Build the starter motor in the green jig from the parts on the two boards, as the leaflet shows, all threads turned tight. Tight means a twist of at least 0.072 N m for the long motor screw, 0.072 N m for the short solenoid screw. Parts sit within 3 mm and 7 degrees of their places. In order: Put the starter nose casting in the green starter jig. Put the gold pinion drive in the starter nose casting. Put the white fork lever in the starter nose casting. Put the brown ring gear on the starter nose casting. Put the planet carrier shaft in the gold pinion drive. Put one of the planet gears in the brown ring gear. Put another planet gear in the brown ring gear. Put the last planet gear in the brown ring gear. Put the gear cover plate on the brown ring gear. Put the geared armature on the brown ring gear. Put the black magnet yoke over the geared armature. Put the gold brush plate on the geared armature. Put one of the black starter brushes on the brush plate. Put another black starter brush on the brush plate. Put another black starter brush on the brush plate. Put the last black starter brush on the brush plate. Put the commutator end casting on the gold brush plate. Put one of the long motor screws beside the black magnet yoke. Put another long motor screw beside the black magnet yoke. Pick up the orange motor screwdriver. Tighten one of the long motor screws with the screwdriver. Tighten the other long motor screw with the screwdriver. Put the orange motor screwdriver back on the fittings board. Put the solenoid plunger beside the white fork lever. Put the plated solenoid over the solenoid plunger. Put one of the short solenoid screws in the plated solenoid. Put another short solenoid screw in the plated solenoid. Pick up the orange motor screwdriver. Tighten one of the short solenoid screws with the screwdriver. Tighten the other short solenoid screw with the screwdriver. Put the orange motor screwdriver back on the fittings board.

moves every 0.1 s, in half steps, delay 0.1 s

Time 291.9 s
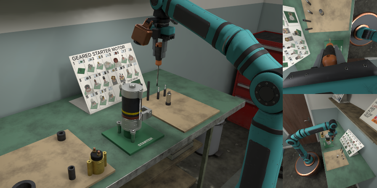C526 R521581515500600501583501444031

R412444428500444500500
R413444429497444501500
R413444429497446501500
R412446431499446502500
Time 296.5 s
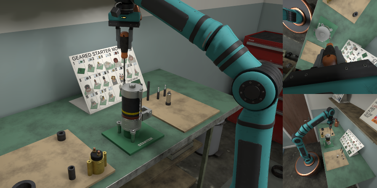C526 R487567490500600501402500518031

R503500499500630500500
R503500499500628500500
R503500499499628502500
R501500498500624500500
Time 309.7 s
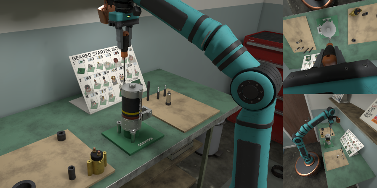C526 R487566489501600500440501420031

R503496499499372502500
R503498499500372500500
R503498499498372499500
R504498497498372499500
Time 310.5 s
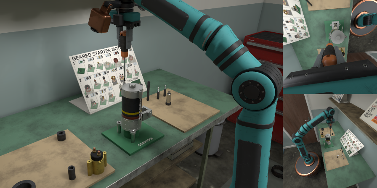C526 R487566489500600501586500448031

R503498499498376499500
R503500499498410499500
R503500499500454500500
R503502499
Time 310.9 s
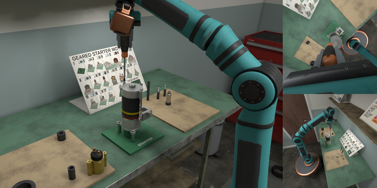C526 R487566489500600500599500515031

R501506498
R501506498
hold
hold
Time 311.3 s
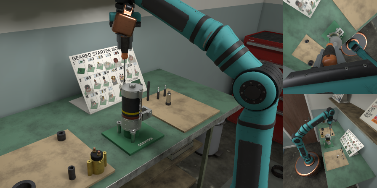C526 R487567489500600500598500518031

R503500499501546498500
R503500499501594498500
R501500498500624500500
R503500499500628500500
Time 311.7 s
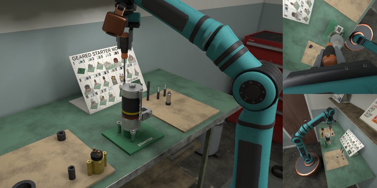C526 R487567489500600500598500481031

R504500497502630501500
R502500497503630499500
R502500497501630498500
R501500498500630500500
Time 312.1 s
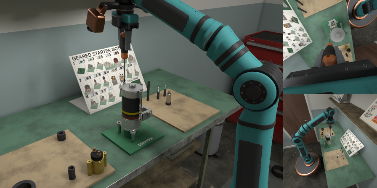C526 R487567489500600500552500415031

R503500499500630500500
R503500499500630500500
R501500498500630500500
R501500498500630500500
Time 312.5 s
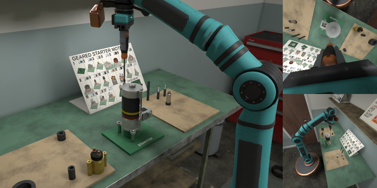C526 R487567490500600500471500404031

R501500498500628500500
R501500498500628500500
R501500498500630500500
R501500498500630500500
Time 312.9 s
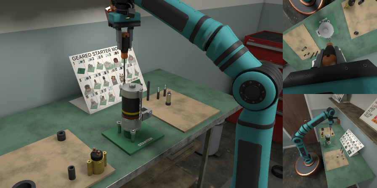C526 R487567490500600500410500457031

R501500498500630500500
R501500498500630500500
R501500498500630500500
R501500498500630500500
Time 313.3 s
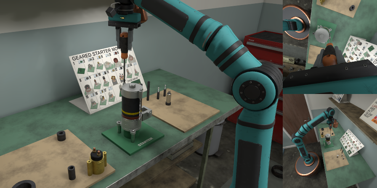C526 R487567490501600500408500539031

R503500499500630500500
R503500499500630500500
R503500499500624500500
R501494498500584500500
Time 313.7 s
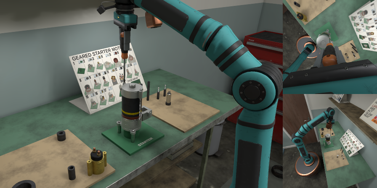C526 R487567490501600500467500594031

R501490498500532500500
R501488498500466500500
R503492499499414502500
R503496499500384500500
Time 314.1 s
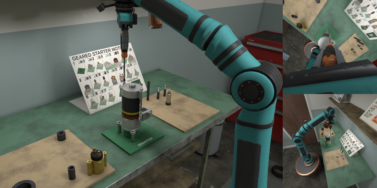C526 R487566490501600500476500597031

R501498498500374500500
R501498498500374500500
R501498498500374500500
R501496498499374502500
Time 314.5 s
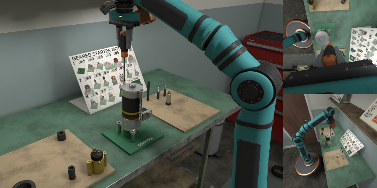C526 R487566490501600500413501550031

R502496497499372502500
R502498497499372502500
R504498497500372500500
R504498497500372500500
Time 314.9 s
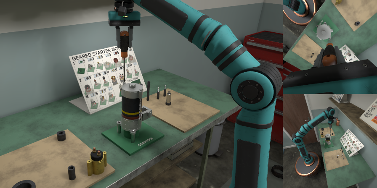C526 R487566490501600500405501469031

R503496499499372502500
R501496498499374502500
R501496498499374502500
R502498497500374500500
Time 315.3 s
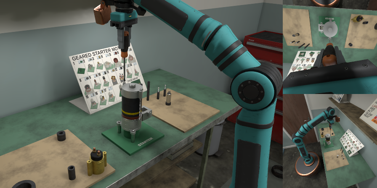C526 R487566489501600500459500409031

R504498497500372500500
R504498497500372500500
R504496500498372499500
R503496499498374499500
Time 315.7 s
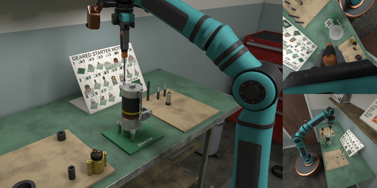C526 R487566489500600501540501408031

R503498499498374499500
R503498499498372499500
R503498499498372499500
R503496499500376500500
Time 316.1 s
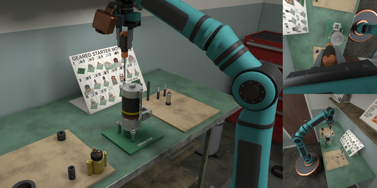C526 R487566489500600500595500468031

R503498499500410500500
R503500499500454500500
R501504498
R501508498
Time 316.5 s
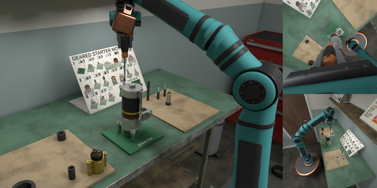C526 R487566489500600500598500518031

hold
hold
hold
R503500499500546500500
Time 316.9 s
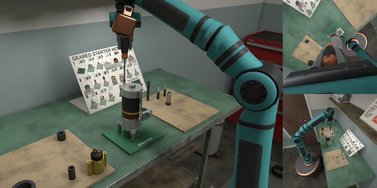C526 R487567489500600500598500518031

R503500499500594500500
R501500498500624500500
R501500498501628498500
R501500498501628498500
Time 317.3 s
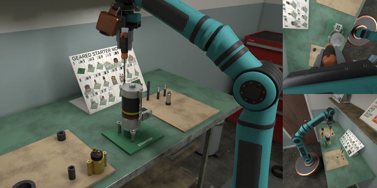C526 R487567489500600500592500461031

R504500497502630501500
R504500497502630501500
R504500497500630500500
R501500498500630500500
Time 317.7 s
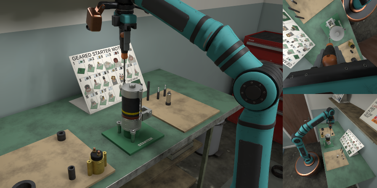C526 R487567489500600500533500406031

R501500498500630500500
R501500498501628498500
R501500498500628500500
R501500498500630500500
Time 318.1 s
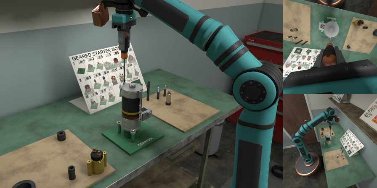C526 R487567490500600500452500412031

R501500498500630500500
R501500498500630500500
R501500498500628500500
R501500498500628500500
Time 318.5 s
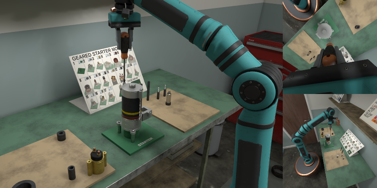C526 R487567490500600500403501477031

R501500498500630500500
R501500498500630500500
R503500499500630500500
R503500499500628500500
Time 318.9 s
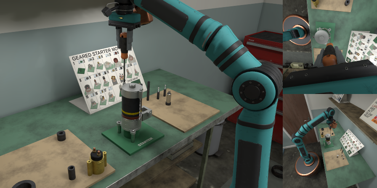C526 R487567490501600500418500557031

R503500499500628500500
R501500498502624501500
R501494498500586500500
R501490498500532500500
